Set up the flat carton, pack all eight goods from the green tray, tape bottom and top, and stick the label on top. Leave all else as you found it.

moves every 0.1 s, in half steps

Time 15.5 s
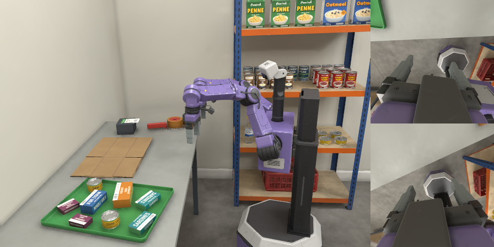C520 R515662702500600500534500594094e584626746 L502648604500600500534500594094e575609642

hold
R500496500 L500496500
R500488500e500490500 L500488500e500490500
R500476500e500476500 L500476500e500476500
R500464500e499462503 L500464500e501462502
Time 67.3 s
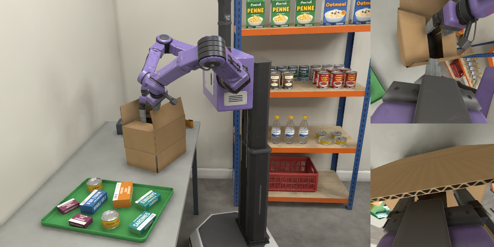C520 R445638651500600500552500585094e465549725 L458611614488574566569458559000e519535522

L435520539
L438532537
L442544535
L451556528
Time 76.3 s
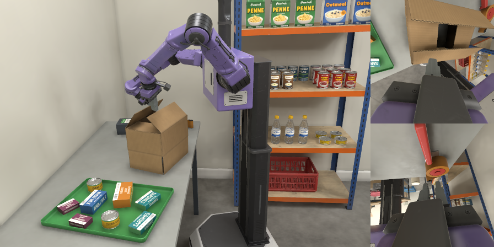C520 R445659754569572510486500599034e477572750 L458612612507593536554466577000e509519546

R497566499498500501518
R497528499
R502508499
R502500499501500502500
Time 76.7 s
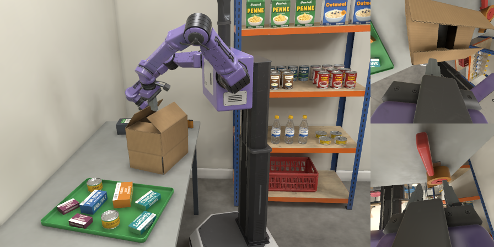C520 R445667754569572510486500599052e474577746 L457612613507593536554466577000e509519546

hold
R500500500
R503506501
R514538501500502500500
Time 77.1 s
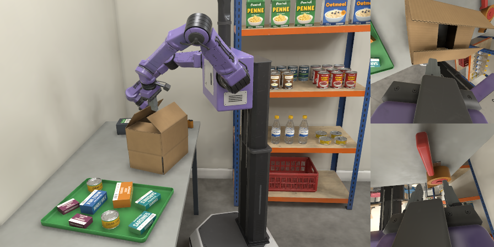C520 R445667754568572510486500599052e474577747 L458612612507593536554466577000e509519546

R529572503500504500500e502542495
R536590504e502554492
R533584503
R526566502 L500500500
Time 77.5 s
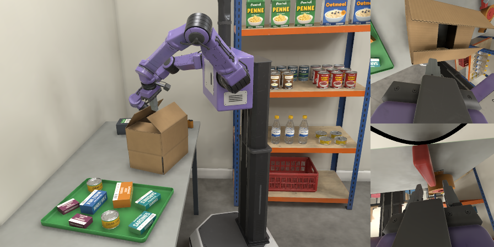C520 R450680755569572509487500599052e474584745 L458612612507593536554466577000e509518546

R522552502
R514536501
R510526502
R505514502
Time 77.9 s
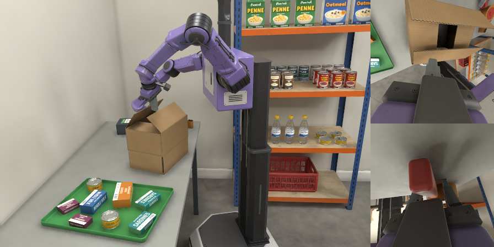C520 R453688755569572509487500599052e474589744 L458612612507593536554466577000e509518546

hold
hold
R500500500500500500460
R500500500500500500460
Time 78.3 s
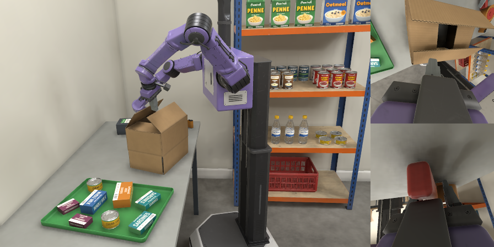C520 R454689755569572509487500599052e474589744 L458612612507593536554466577000e509518546

R502502499500500500460
R502502499500500500474
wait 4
R502462499 L516462514490502503540
R500424496498498501500 L533422528483502507540e552452534
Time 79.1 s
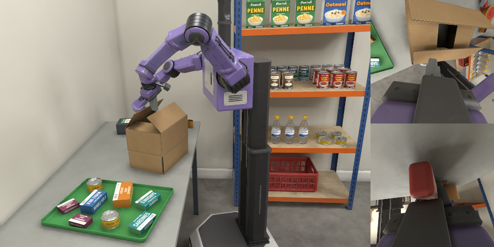C520 R454688755568572509487500599026e474588744 L458611613507593535554467577000e510518546

R496386484493492499500 L548390540475502509540e575434551
R496372463486482499500 L558384542473502510540e573446543
R490366438476470497500 L557384540473502510540e559462530
R482364415468460499500 L552384538475502509525e541478512
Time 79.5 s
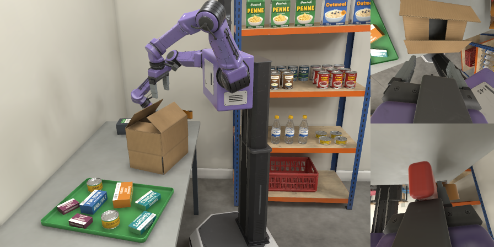C520 R453668750567574509479507597026e480574753 L467592620502598521556482581080e522508554

R477364401462454497500 L548384536475500509500e524488507
R477364397461452498500 L549384537475500509500e512492510
R480364398459450499500 L552382538473502510500e503492519
R481364399459450499500 L553382540471504509500e495492530
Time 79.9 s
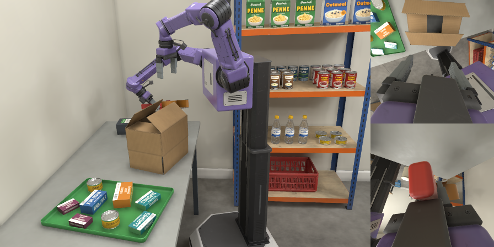C520 R449646733564577510453527584026e483564755 L475572626496600506557498582094e526506555

R480364398459450499500 L553382535469504510500e492490540
R479364396461450498500 L552382529466506509500e493490551
R478366394459450499500 L553382519462510509500e500486559
R478366394459450499500 L554384508457514509500e508484566
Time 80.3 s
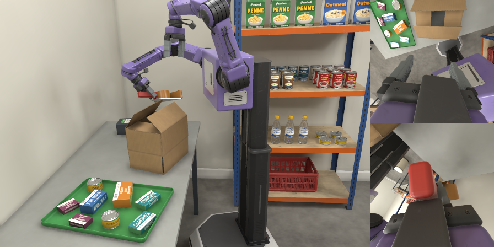C520 R445623716560580509432545558026e481556752 L484552632490599486559517579094e526504563

R480366393460452501500 L548400488452520507500e524482562
R481366395460452501500 L540426470449522507500e542482550
R483368391458452502500 L527480447455518506500
R483372387456450503500e474452439 L513530434468510503500
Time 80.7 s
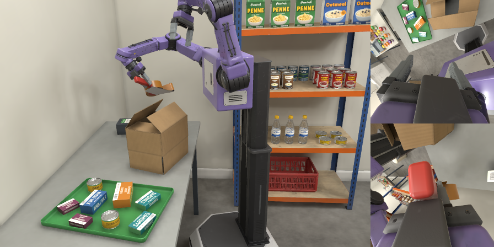C520 R442604701557582506420553528026e478546744 L491538629483592464566538565094e531501571

R483378378455450506500e476460438 L500578432485496501500
R485386372452450507500 L491604441501486502500
R488394366447452507500 L486622456516474501500
R494404365444454509500 L483630468526470502500
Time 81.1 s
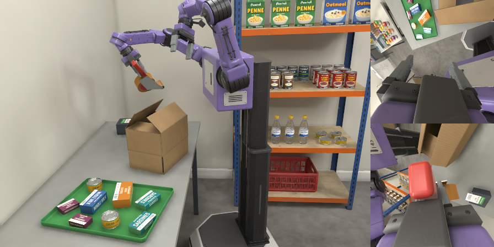C520 R438581677552585497416551482026e473540733 L491554618483588457562544565094e526504562

R499412365442456510500 L482634478532466501500
R502422363440458511500e467512443 L481634481535464502500e441552427
R504428362439460512500 L480634483536464504500e444558428
R506436361437462513500 L479634482538464503500e448566428
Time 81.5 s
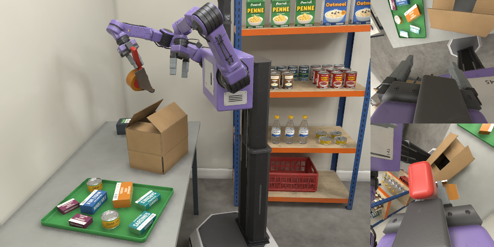C520 R438567653549585480423532445026e468541723 L487577614489595471546530584094e516512550

R506438361437462513500 L478634484538464503500e457568428
R508440362437464513500 L478632484538462503500e464572428
R510440366439464512500 L479628486536464504500e471574432
R510446377443468512500 L481616485534466505500e480572436
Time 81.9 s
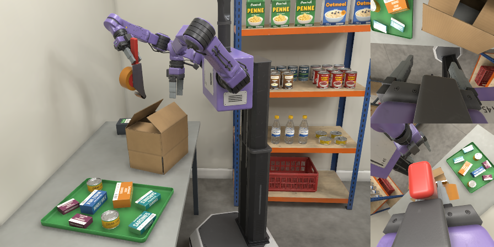C520 R439556630549578460437500422026e463545711 L483600611492599491525511596094e509524538

R507460410459478508500 L485584490524476503500e487554455
R502478449478488505500 L493546495514486501500
L496516500
R500496500496500500500
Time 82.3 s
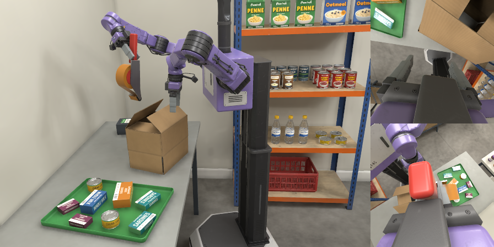C520 R440552617551572452446484417026e461547702 L481611610492600501514500599094e508531533

R500496504
hold
L502500499
hold
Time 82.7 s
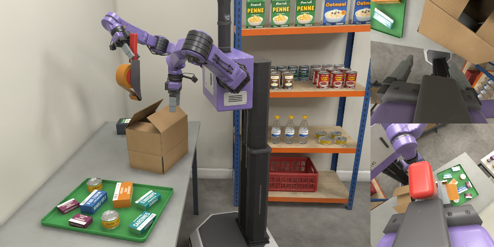C520 R439551618551571451446483418026e461547703 L481611610492600501514500599094e507531533

hold
hold
L503498501
hold
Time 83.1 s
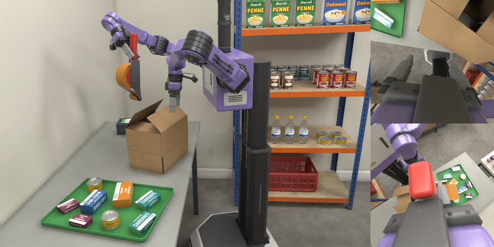C520 R440551618551571451446483418026e461547703 L481611610492600501515500599094e507531533

hold
L502500499
hold
hold
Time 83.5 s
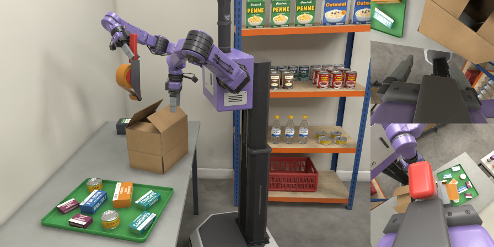C520 R439552618551571451446483418026e461547703 L481611610492600501515500599094e508531532

B498500505
B494500519
B489500535
R507496496 L505498497501500502500 B487499543
